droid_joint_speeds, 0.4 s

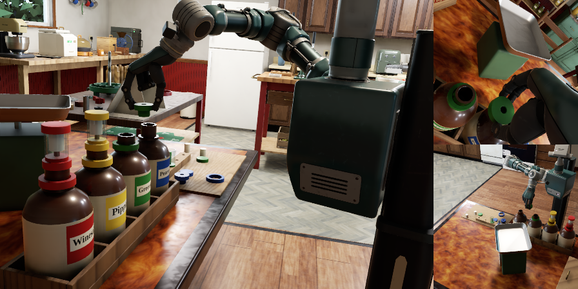R joints 122 28 -97 111 86 -73 68, 490 48 1044, -1 -1 -100, 95 30 -1, 39, tips 15 20 124, 24 74 126, 6 74 125, -10 42 58, -22 41 52. Torso joints 576. Base. Camera -111 764 1202, 47 -84 -25, -86 -50 7

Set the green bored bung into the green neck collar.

[-0.06, -0.29, 0.04, -0.18, -0.01, 0.09, -0.08, 0.75, 0.000, 0.000, 0.000, 0.000, 0.000, 0.000, 0.000, 0.000, 0.000, 0.000, 0.000, 0.000, 0.000, 0.000, 0.000, -0.002, 0.000, 0.000, 0.000]
